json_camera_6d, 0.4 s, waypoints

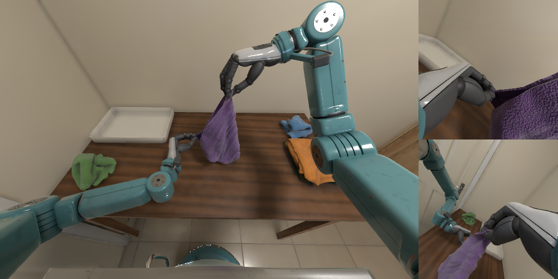R 58 -125 378, -40 70 59, -92 -32 -23, 0, tips 12 46 122, 22 52 124, 3 56 125. L -60 -5 554, 74 -35 57, 65 61 -46, 0, tips 15 -44 122, 22 -53 125, 4 -51 123. Base. Head 0 49. Camera 1353, 0 -66 -75
{"right": {"position": [0.058, -0.125, 0.378], "rotation": [-0.025, 0.631, -0.775, -0.916, -0.324, -0.235], "gripper": 0.000, "thumb": [0.012, 0.046, 0.122], "index": [0.022, 0.052, 0.124], "middle": [0.003, 0.056, 0.125]}, "left": {"position": [-0.060, -0.005, 0.554], "rotation": [0.187, -0.712, -0.676, 0.645, 0.608, -0.462], "gripper": 0.000, "thumb": [0.015, -0.044, 0.122], "index": [0.022, -0.053, 0.125], "middle": [0.004, -0.051, 0.123]}, "base": [0.000, 0.000, 0.000], "head": [-0.001, 0.849]}

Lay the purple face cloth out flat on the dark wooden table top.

{"right": {"position": [0.059, -0.123, 0.376], "rotation": [0.079, 0.673, -0.736, -0.917, -0.241, -0.318], "gripper": 0.000, "thumb": [0.020, 0.075, 0.105], "index": [0.019, 0.032, 0.113], "middle": [0.005, 0.044, 0.119]}, "left": {"position": [-0.076, -0.008, 0.542], "rotation": [0.216, -0.649, -0.729, 0.453, 0.728, -0.515], "gripper": 0.000, "thumb": [0.020, -0.075, 0.105], "index": [0.019, -0.030, 0.112], "middle": [0.005, -0.042, 0.119]}, "base": [0.000, 0.000, 0.000], "head": [0.001, 0.850]}
